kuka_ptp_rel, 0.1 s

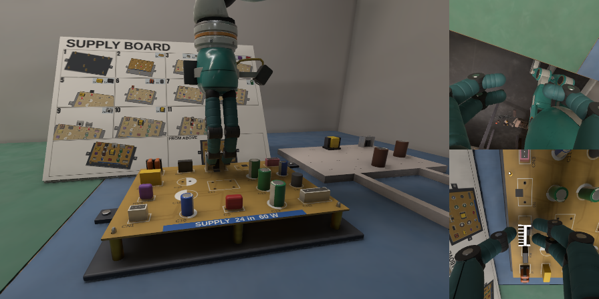R joints 121 52 -86 101 -81 81 72, 495 -67 61, 0 0 -100, -100 -4 0, 21, tips 0 -19 146, 12 19 147, -12 18 147. L joints 85 131 -32 141 -49 88 -30, 272 326 202, 0 1 -100, 28 -96 -1, 43, tips 0 31 130, 12 -29 130, -12 -29 131. Torso joints 377. Base. Head -11 15. Camera 186 -18 149, 95 -19 -26, -19 -98 0

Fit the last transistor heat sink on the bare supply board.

R: PTP_REL {A1 0.17, A2 0.14, A3 0.14, A4 -0.05, A5 0.22, A6 0.23, A7 -0.15}
R: GRIP(21.3)
L: GRIP(43.1)
